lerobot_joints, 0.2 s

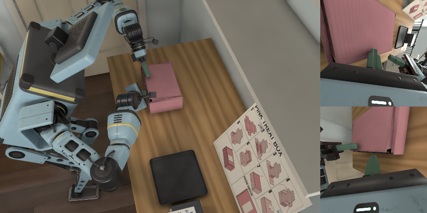R joints 134 54 -91 132 -97 43 -106, 464 -65 121, 33 69 -65, 31 -73 -61, 0. L joints 130 45 -85 119 -84 52 -106, 497 47 120, 21 -66 -72, -9 -75 65, 0. Torso joints 278. Base. Camera 447 -999 1271, 6 59 -80, 99 -13 -3
{"right_j1.pos": 134.1, "right_j2.pos": 53.7, "right_j3.pos": -91.5, "right_j4.pos": 131.9, "right_j5.pos": -97.3, "right_j6.pos": 42.9, "right_j7.pos": -106.4, "right_grip.pos": 0, "left_j1.pos": 129.8, "left_j2.pos": 45.4, "left_j3.pos": -85.1, "left_j4.pos": 118.6, "left_j5.pos": -84.4, "left_j6.pos": 52.1, "left_j7.pos": -106.3, "left_grip.pos": 0, "t1.pos": 277.9, "forward.pos": 0.0, "left.pos": 0.0, "turn_left.pos": 0.0}

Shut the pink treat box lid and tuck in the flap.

{"right_j1.pos": 140.7, "right_j2.pos": 57.6, "right_j3.pos": -91.7, "right_j4.pos": 129.0, "right_j5.pos": -87.5, "right_j6.pos": 53.9, "right_j7.pos": -103.9, "right_grip.pos": 0, "left_j1.pos": 128.1, "left_j2.pos": 45.6, "left_j3.pos": -86.2, "left_j4.pos": 119.2, "left_j5.pos": -86.6, "left_j6.pos": 50.8, "left_j7.pos": -106.0, "left_grip.pos": 0, "t1.pos": 277.3, "forward.pos": 0.1, "left.pos": 0.0, "turn_left.pos": 0.0}
